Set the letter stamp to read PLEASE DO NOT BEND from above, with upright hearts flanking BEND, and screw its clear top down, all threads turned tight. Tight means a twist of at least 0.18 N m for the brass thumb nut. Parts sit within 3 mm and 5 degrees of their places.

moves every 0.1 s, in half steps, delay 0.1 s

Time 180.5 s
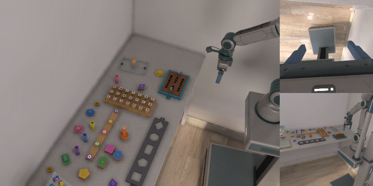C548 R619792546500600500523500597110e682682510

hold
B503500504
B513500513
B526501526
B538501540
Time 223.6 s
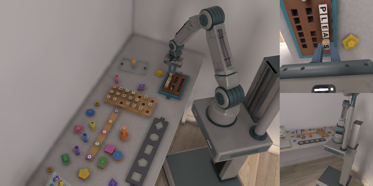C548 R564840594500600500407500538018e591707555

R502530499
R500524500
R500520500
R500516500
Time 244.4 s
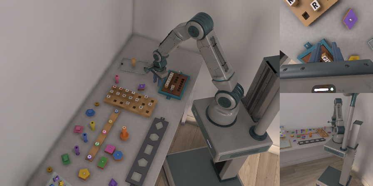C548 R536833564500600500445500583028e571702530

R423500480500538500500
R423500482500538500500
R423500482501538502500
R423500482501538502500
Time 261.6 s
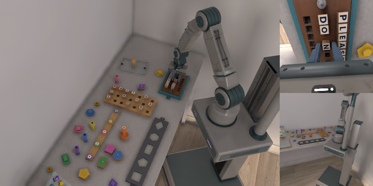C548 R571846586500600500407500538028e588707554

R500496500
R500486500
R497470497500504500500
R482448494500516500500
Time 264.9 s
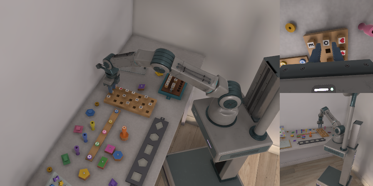C548 R473840555500600500543500590028e536737512

R500526500500498500500
R500528500
R500522500
hold
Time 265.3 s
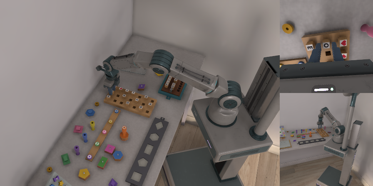C548 R473846555500600500542500591028e535740513

hold
hold
R501500502500500500472
hold
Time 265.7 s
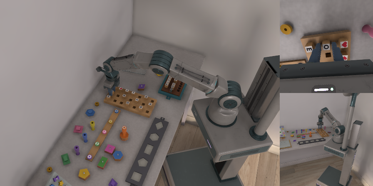C548 R473846555500600500542500591023e535740513

hold
hold
R500496500
R500484500
R500464500500496500500
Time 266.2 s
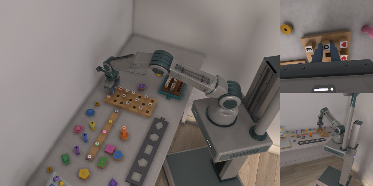C548 R473844555500600500542500591018e535740513

R503438501500484500500e514464492
R518426506500474500500e524448495
R550438516499466498500e536436505
R578462526499462498500e544432517
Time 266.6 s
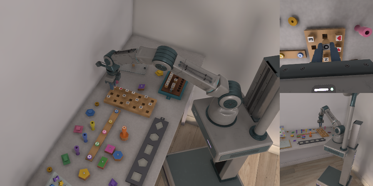C548 R480831558500600500522500597018e540729513

R594482533498460501500e546436522
R596494534500458500500e546444527
R596500534499458498500e545452531
R595500532499460498500e546456533
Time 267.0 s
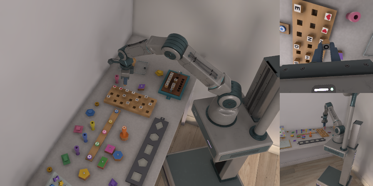C548 R498829564500600500496500600018e550717518

R598500533499460498500e548460532
R598500533500460500500
R596500534500460500500
R596498534500460500500
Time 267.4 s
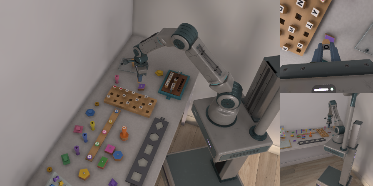C548 R518830571500600500467500594018e561709526

R596498534499460498500
R595500532499460498500
R596500534500460500500
R596500534500460500500
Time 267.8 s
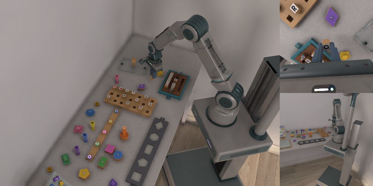C548 R541829579500600500438500579018e572703533

R596498534500460500500
R595500532499460498500
R595502532499460498500
R593506531500460500500
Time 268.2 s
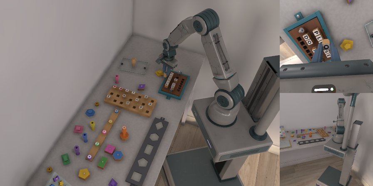C548 R559830585500600500420500560018e584700540

R586518530500462500500e543502536
R568530524500468500500e529510538
R538534513500476500500e511516532
R513526505500486500500
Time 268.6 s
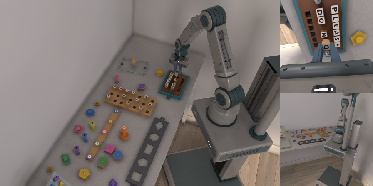C548 R573835590500600500408500540018e591701548

R502512499500494500500
hold
hold
R498500501
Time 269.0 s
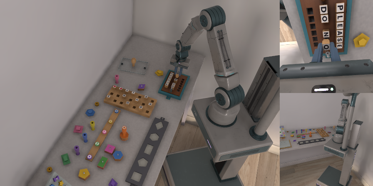C548 R573836590500600500407500537018e591702549

R498504501
R500512500
R500520500
R501528502
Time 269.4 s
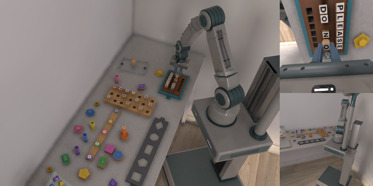C548 R573839590500600500407500537018e590704551

R501530502
R500528500
R501522497
R502518499
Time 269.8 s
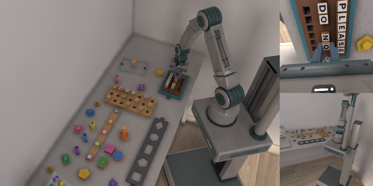C548 R573845590500600500407500537018e589707554

R500514500
R500508500
hold
hold
R500500500500500500510
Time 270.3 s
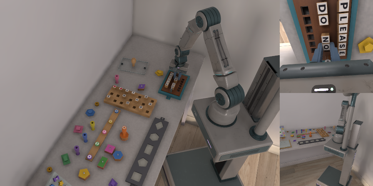C548 R573846590500600500407500538018e588708556

hold
hold
hold
R502496499
R502486499
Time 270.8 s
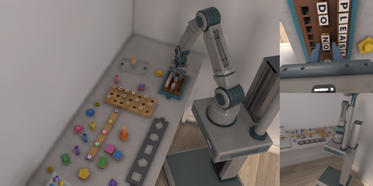C548 R573846590500600500407500538028e589708556

R497470499500506500500
R490452496500516500500
R478446489500526500500
R461456479500534500500
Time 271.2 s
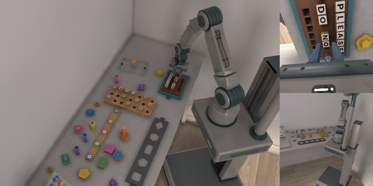C548 R572839589500600500410500545028e589703549

R447472472499538498500
R437486467499538498500
R436494466500538500500
R438498465500538500500
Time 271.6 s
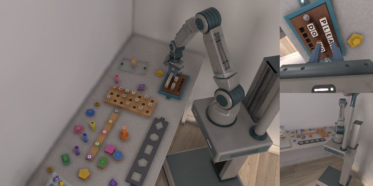C548 R559834582500600500428500570028e582701540

R437500467500538500500
R434502466500538500500
R436500466500538500500
R438500465500538500500e455510460
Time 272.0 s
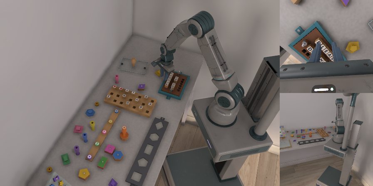C548 R547834576500600500447501585028e573703533

R437500467500538500500
R436500466500538500500
R437500467503538501500
R438500465500536500500
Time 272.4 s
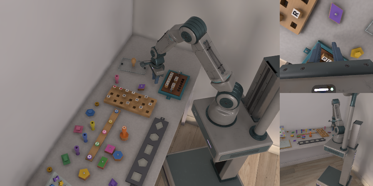C548 R532834568500600500476500597028e564706525

R436500466500536500500
R435500468500538500500
R437500467500538500500
R438502465500538500500
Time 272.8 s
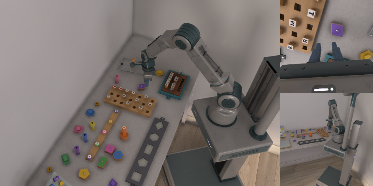C548 R520834562500600500500500600028e557710517

R439508467501538502500
R442520470501538502500
R453526476500534500500
R472528485500524500500
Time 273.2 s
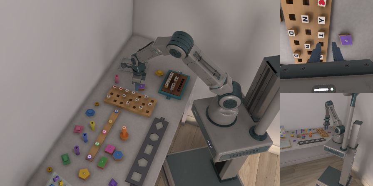C548 R508836555500600500528500596028e549716511

R491522495500514500500
R500512500
R500504500500502500500
R500500500
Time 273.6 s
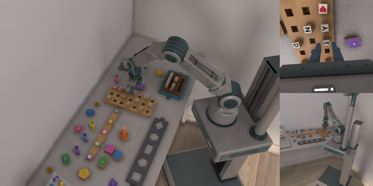C548 R506840554500600500536500593028e547718510

hold
R501504502
R500514500
R500524500
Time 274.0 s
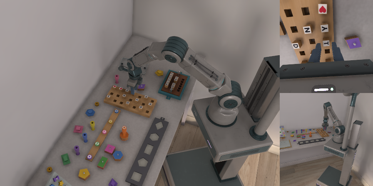C548 R506842554500600500537500593028e547719511

R502528499
R502522499
R499510498
hold
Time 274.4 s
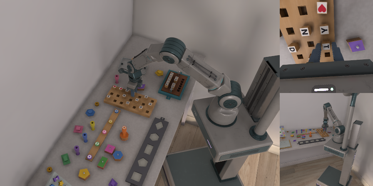C548 R506846554500600500537500593028e545721512

R500500500
hold
R500500500501500502472
R500500500
hold
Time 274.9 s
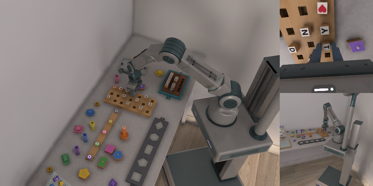C548 R506846554500600500537500593018e545721512

hold
R500496500
R500484500e502496488
R500468500500494500500
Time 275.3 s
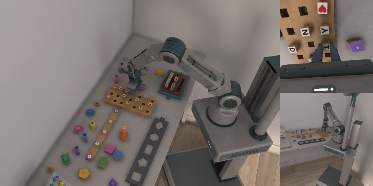C548 R506845554500600500537500593018e546721511

R500448500500484500500
R509436505499476498500
R528440516499468498500
R546456527500462500500
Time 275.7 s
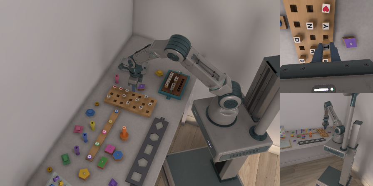C548 R508833555500600500521500598018e552713510

R560474536500462500500
R566488540500462500500
R568498539500462500500
R568500539500462500500
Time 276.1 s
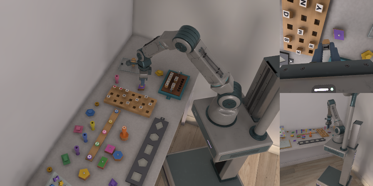C548 R523829564500600500489500599018e561706518

R568500539499462498500
R569500541499462498500
R569500541500462500500
R568500539500462500500
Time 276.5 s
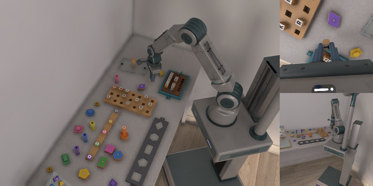C548 R536829572500600500465500594018e569703527

R568500539500462500500
R566500540500462500500
R569500541500462500500
R569500541500462500500e536494531
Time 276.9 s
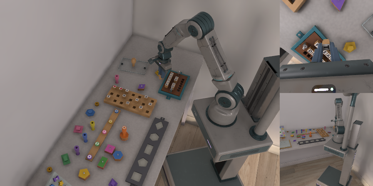C548 R550829580500600500440500580018e577701535

R568500539500462500500
R568500539500462500500
R569502541500462500500
R566506540500462500500
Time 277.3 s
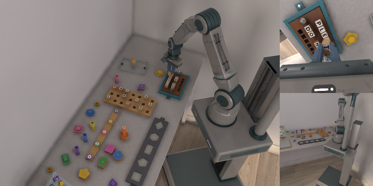C548 R565830589500600500421500561018e586700542

R560518536500462500500
R550526527500466500500
R528528516500476500500
R510524504500486500500
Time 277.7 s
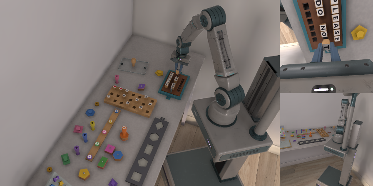C548 R575834595499600500409500540018e592702549

hold
hold
R500500500
hold
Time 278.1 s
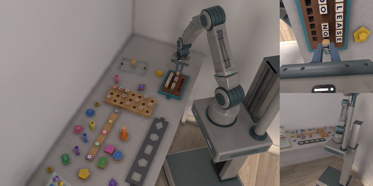C548 R575836595499600500407500538018e592703551

R500504500
R501510502
R501520502
R501530502
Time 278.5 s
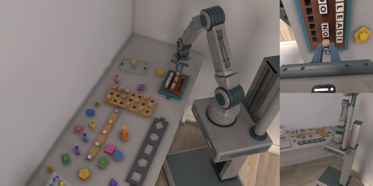C548 R575839595500600500408500538018e591705552

R501532502
R500528500
R500522500
R500520500
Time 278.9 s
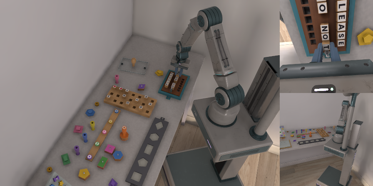C548 R575845595500600500408500538018e590708556

R501516502
hold
hold
hold
